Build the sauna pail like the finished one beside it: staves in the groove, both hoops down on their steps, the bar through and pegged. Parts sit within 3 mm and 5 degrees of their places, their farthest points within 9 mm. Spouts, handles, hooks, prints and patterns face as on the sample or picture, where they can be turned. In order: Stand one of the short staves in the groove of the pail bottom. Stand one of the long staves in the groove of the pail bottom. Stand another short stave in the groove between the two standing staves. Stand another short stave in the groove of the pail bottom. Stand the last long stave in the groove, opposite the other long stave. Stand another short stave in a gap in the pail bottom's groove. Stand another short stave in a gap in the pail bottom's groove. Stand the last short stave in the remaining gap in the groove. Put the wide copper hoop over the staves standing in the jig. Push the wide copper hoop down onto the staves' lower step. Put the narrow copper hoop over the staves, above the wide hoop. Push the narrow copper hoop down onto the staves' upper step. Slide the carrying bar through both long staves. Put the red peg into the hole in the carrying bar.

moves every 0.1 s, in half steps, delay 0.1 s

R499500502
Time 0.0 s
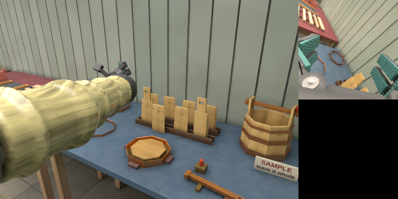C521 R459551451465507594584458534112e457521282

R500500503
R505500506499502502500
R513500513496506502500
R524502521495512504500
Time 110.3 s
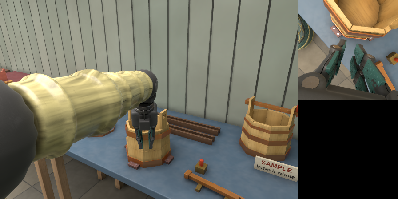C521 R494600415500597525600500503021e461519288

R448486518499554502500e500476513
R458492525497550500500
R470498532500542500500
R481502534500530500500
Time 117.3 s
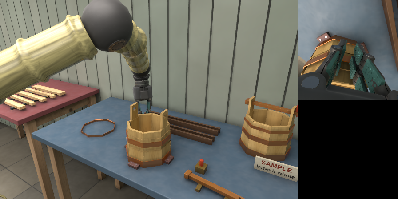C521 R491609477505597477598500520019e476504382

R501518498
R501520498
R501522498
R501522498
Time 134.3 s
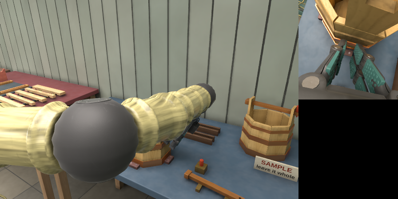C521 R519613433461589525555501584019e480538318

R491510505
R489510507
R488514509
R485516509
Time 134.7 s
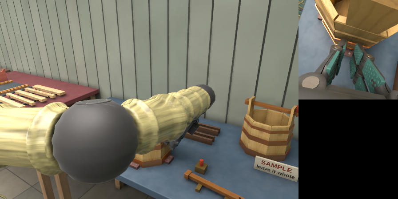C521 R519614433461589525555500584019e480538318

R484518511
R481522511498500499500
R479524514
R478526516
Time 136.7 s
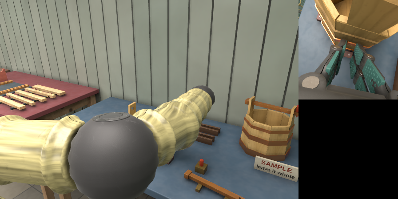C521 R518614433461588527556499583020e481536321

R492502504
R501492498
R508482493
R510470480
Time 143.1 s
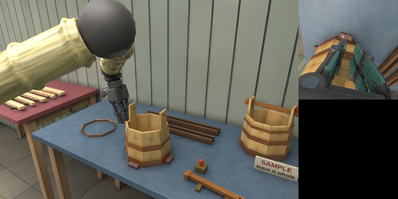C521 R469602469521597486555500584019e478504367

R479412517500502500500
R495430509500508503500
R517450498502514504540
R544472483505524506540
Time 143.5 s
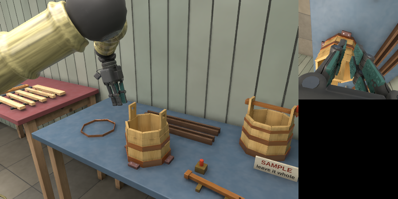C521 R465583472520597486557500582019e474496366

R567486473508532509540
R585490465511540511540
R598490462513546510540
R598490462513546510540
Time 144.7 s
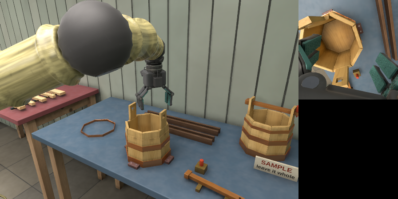C521 R503587457500600499595500532108e478508342

R497550500
R497550500
R497552500
R500550500
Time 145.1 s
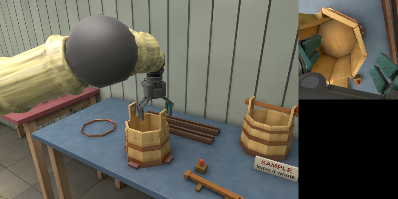C521 R503598457500600499595500532108e480513343

R498548499
R497540500
R499532502
R500518500
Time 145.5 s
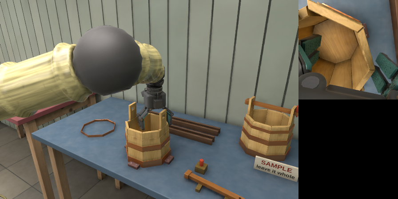C521 R503608457500600499595500532108e482517344

hold
hold
hold
R493502502498502499500
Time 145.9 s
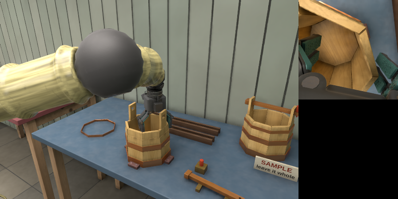C521 R503611457500600499595500532108e482518344

R488506503500502497500
R489506501501502498500
R492508501
R494510501500502500500
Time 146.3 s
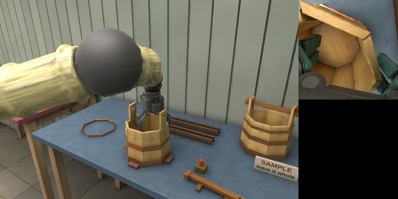C521 R502612457501600499595499531108e482518345

R498508503
R498506503500504500500
R498506503500506500500
R499504504500508500500
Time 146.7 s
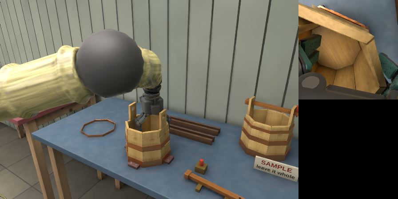C521 R501614457501600499595499530108e482518345

R498504506500510500500
R498504506500510500500
R498504506500510500500
hold
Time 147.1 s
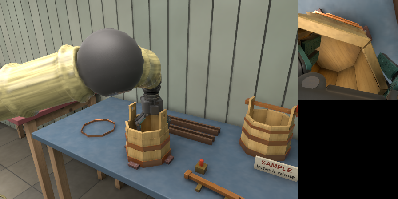C521 R501615458501600500598499522108e482518347

hold
hold
R499500502499498504500
R500494503497498508500
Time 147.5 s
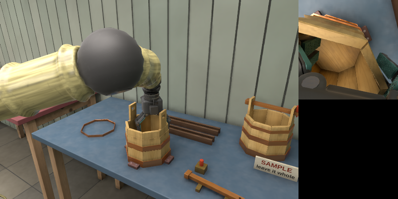C521 R501615459501600500598499520108e482518347

R499492504497496510500
R499490504499496512500
R499492502497496510500
R500494503497496510500
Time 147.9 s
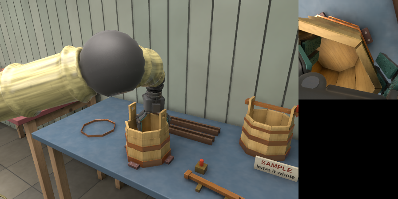C521 R501613459494600498597507522108e483519348

R499500504498500509500
R499506504499504504500
R499504504499508502500
R498504506500510500500
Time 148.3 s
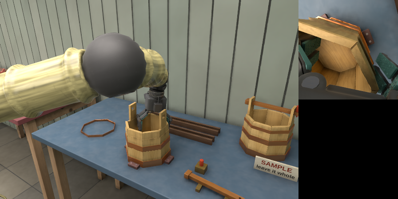C521 R501613460489599497597512521108e483520350

R498506506500508500500
R496506505500508500500
hold
hold
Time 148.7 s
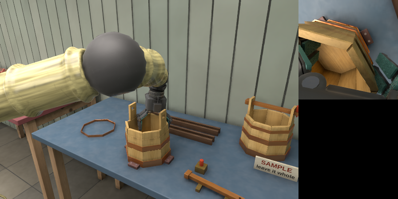C521 R501613461490599497598511516108e483520351

hold
R492504501500504503500
R489504501
R488506503499502504500
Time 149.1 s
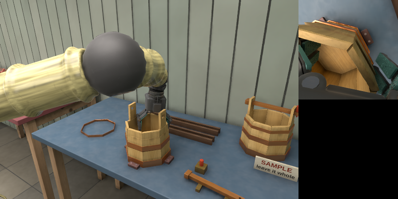C521 R501613461490599497598511515108e483520351

R486508505
R486510505499504507500
R485510506
hold
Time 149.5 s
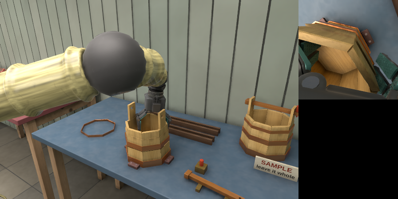C521 R500613461490599497598511514109e483519351

R486512505
hold
hold
R485514506501502508500
R482516506
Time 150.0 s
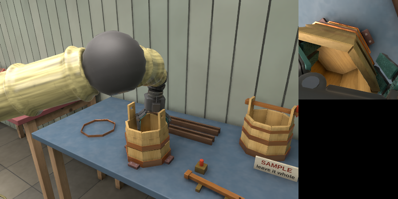C521 R500613461490599497598510514109e483519351

R482516506500502510500
R481518508
R478520508501500511500
R478522508500500513510
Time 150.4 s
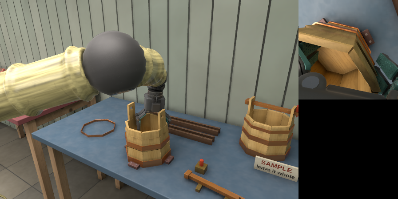C521 R500613461490599497599510513110e483519351

hold
hold
hold
hold
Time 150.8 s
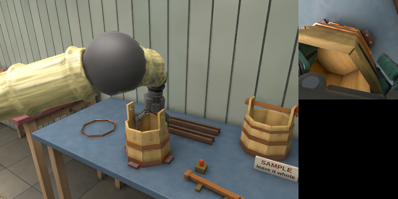C521 R500614462489599497599511513112e483519352

hold
R478520508
R477522510500500513500
R476522512
R475524513
R475524513502502514500
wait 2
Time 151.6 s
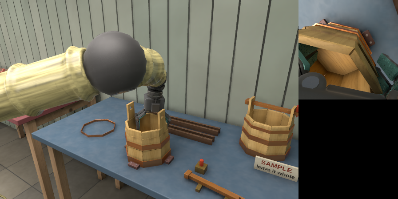C521 R500614462489599497599511513112e483519352

R481518508499500512500
R485512506499500507500
R492506504501502506500
R497500500500502503500
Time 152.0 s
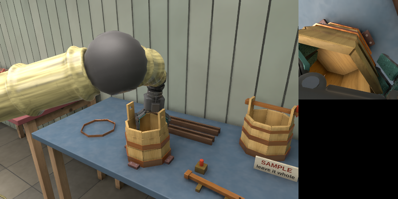C521 R499614462490599496598510514112e483519352

R501494498499502502500
R504488498
R506478495
R508470493
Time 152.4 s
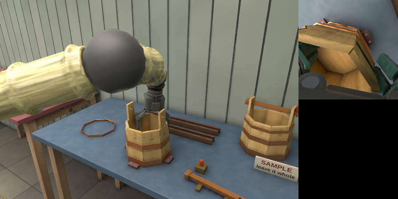C521 R500613462490599496599510513111e483518352

R506472495
R504476498500500500500
R503486500
R499494502
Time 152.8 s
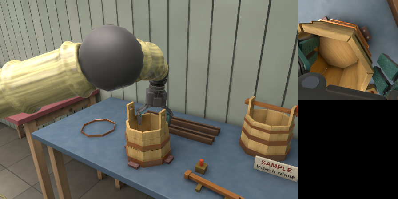C521 R502606460489599496599511513112e482516350

hold
hold
R500484500
R500462500
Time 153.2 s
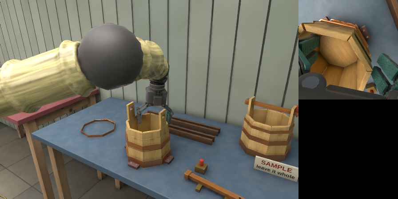C521 R502606460489599496599511513112e482516350

R499436502
R499418502500500500460
R499412502500502500460e489472489
R495420496500504500460
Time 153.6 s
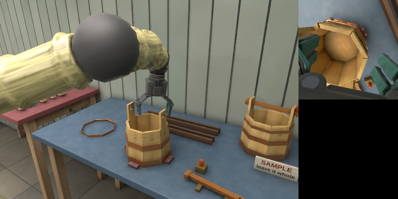C521 R502593460490599497599511513110e480511348

R488444486501514498460
R480472474504524498460
R469496458507538498463
R463508446508548496500
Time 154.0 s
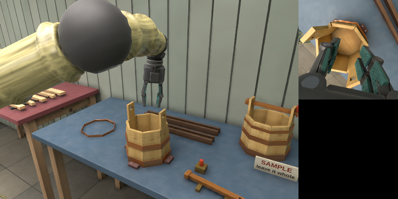C521 R499580457490600499599510503032e478506342

R458516440506552495500
R456516440508556493500
R453516450508558493500
R446518458506558492500
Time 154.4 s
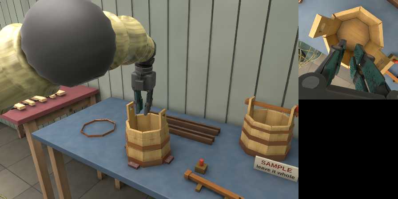C521 R492583446495600507595507469020e473506323

R438522472505558491500e485498461
R431522487505556491500
R426524501505556491500
R424524507502558491500
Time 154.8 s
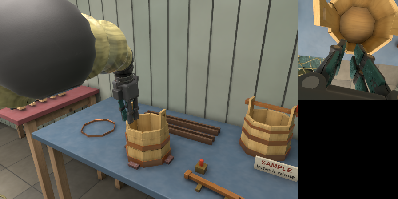C521 R477588438508599513570504428020e470505314

R425522508500556490500
R433524508500550490500
R455530508501540493500
R481538508500528497500
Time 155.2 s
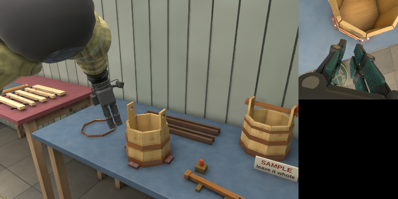C521 R461594439521598508535501406020e469496323

R511546509498516499500
R531552509
R532542507
R522530504
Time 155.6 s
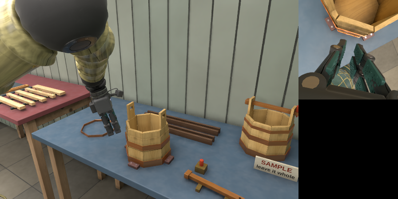C521 R462604441523597504521499402020e472496332

R512514501
Re504510495
hold
hold
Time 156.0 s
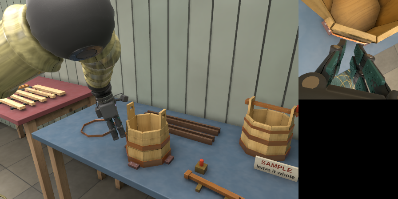C521 R466608442523597505521499402020e473499333

R505506504
R509512505
R508512503
R503510502
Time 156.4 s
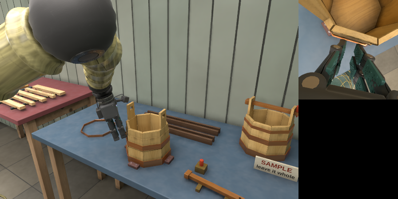C521 R466609442523597505522500402020e474500334

R500510500
R499512502
R499512502
R500514500
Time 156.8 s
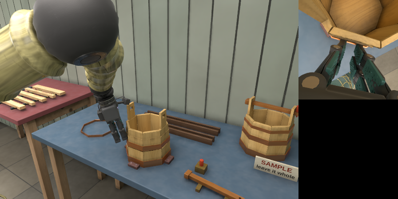C521 R467611443524597505521499402020e474501335

R500514500
R500516500
R500520500
R500522500
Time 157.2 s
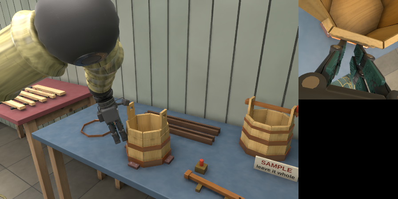C521 R467612443524597505522500402020e475501335

hold
R501522498
hold
hold
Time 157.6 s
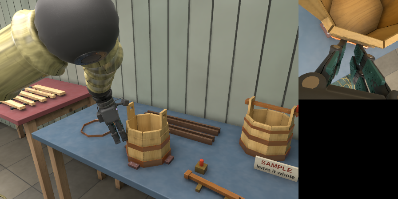C521 R467612443526596505521500402020e475501336

R498510499
R497498500
R493482499
R488464499
